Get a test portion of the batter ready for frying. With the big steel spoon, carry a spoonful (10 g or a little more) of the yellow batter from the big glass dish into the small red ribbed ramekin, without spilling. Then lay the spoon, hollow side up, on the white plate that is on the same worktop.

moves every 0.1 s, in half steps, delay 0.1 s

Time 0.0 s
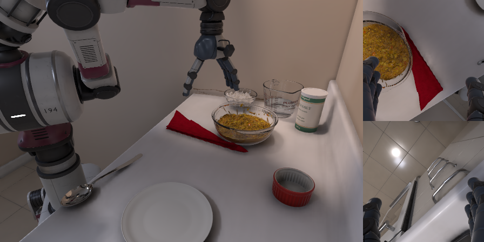C527 R381591309500600500594500533127t500425645i523574647m500574647r477574647e314497335 L519552409500600500406500467126t500576645i523426647m500426647r477426647e445492381

hold
Li500498499r500498499
Li500490495r500490495
Li500486493r500486493
Li500480489r500480489
Li500485491r500485491
Li500487491r500487491
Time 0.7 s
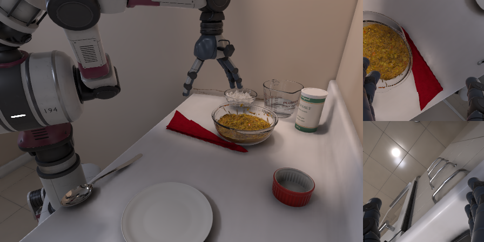C527 R381591309500600500594500533127t500425645i523574647m500574647r477574647e314497335 L519552409500600500406500467126t500576645i523416642m500426647r477416642e445492381

Li500491493r500491493
hold
Li500497497r500497497
R500502500 L500502500
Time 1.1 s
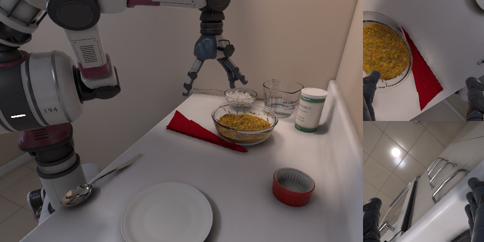C527 R381591309500600500594500533127t500425645i523574647m500574647r477574647e314497335 L519552409500600500406500467126t500576645i523399631m500426647r477399631e445492381

Li500499499r500499499
R500502500e506496501 Li500497497r500497497e500494503
Re507492503 Le499488506
Re510490503 L500500500i500497497r500497497e499484508
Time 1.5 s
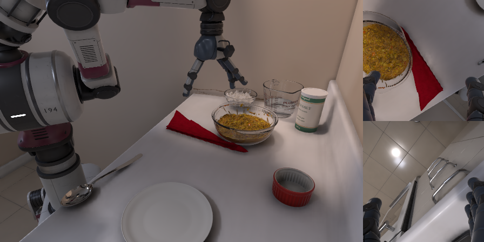C527 R381592309500600500594500533127t500425645i523574647m500574647r477574647e315497335 L519553409500600500406500467126t500576645i523400631m500426647r477400631e445492381

R500504500e510490503 Li500497497r500497497e499482508
Re511490502 L500504497e499480508
R500504500e511488505 Le498476511
Re511486505 Le498474511
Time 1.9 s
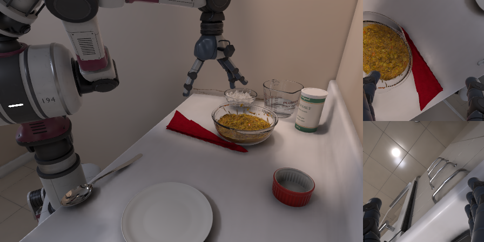C527 R381592308500600500594500533127t500425645i523574647m500574647r477574647e317495335 L519553409500600500406500467126t500576645i523400631m500426647r477400631e444488383

Re513484505 Le500474510
Re513482505 Le500472510
Re512484504 Le501470509
R500500500e512484504 Le503468510
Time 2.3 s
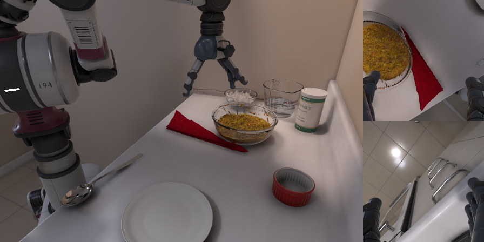C527 R381592309500600500594500533127t500425645i523574647m500574647r477574647e319491336 L519553409500600500406500467126t500576645i523400631m500426647r477400631e444482385

Re512484504 Le504468509
Re511484502 Le505470507
R500500500e513482501 Le506470505
Re513482501 Le505470504
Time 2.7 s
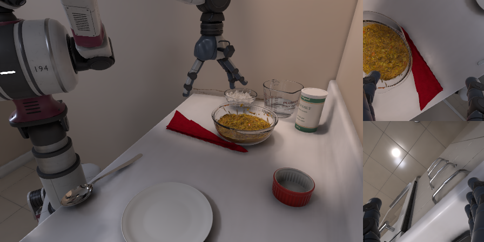C527 R381592309500600500594500533127t500425645i523574647m500574647r477574647e322488337 L519553409500600500406500467126t500576645i523400631m500426647r477400631e445476387

Re512484499 Le507470503
Re510484497 L500498500e508470501
Re510482497 Le510470500
R500498500e510484497 Le509472499
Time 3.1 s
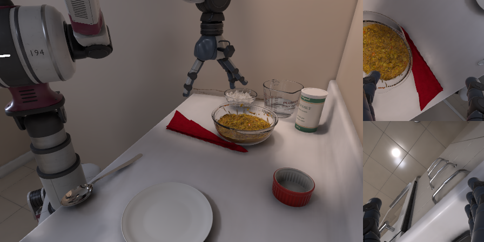C527 R381592309500600500594500533127t500425645i523574647m500574647r477574647e325485337 L519553409500600500406500467126t500576645i523400631m500426647r477400631e447470387

Re508486497 Le509476499
Re508488497 Le506480498
Re506490498 Le506484498
Re506490498 L500498500e506486498
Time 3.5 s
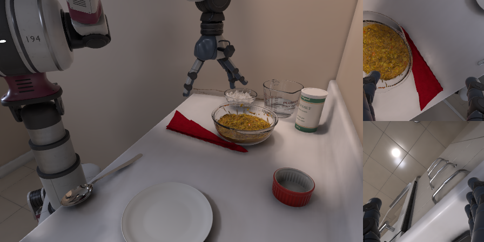C527 R381592309500600500594500533127t500425645i523574647m500574647r477574647e327482336 L519553409500600500406500467126t500576645i523400631m500426647r477400631e449465387

Le504488499
R500498500
hold
L500498500
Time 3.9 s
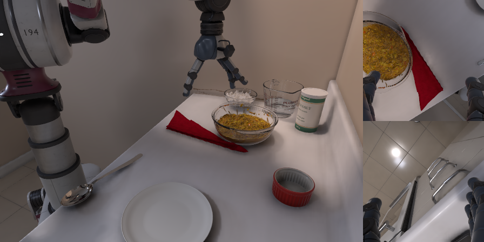C527 R381592309500600500594500533127t500425645i523574647m500574647r477574647e328480336 L519553409500600500406500467126t500576645i523400631m500426647r477400631e450462387

hold
hold
hold
L492502496501514502500t500492500i500498498m500509500r500498498
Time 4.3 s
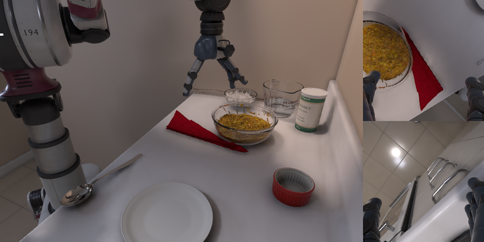C527 R381591309500600500594500533127t500425645i523574647m500574647r477574647e328480336 L519553409500600500406500467126t500576645i523400631m500426647r477400631e450462387

L483504493505530504500t500488500m500512500
L475504489506540505500t500489500m500511500
L471506486507546507500t500491499m500511499
L467508484506554508500t500493500m500511500e478496493
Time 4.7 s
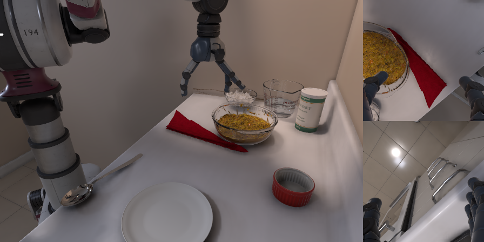C527 R381591309500600500594500533127t500425645i523574647m500574647r477574647e328480336 L516553408498600503401498484110t500565646i523400632m500437647r477400632e448461387

L466508483507560510500t500493500m500511500
L463508482507562510500t500493500m500512500
L463510482507562510500t500493499m500512496
L463510482506562508500t500493499m500512492e470494496
